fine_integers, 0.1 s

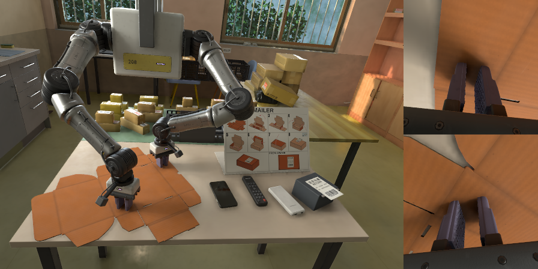R 558 -25 815, 0 0 -100, -26 -96 0, 20. L 298 85 815, 0 0 -100, 57 -83 0, 15. Base. Camera 1216 137 1436, -88 11 -45, 7 99 9
55779,-2532,81499,-31138,4169,0,2023,29844,8475,81499,30007,9289,-2,1518,0,0,0

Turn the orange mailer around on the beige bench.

55544,-2654,80898,-31149,4201,25,1366,29655,8554,80998,30004,9289,26,1255,7,-12,1
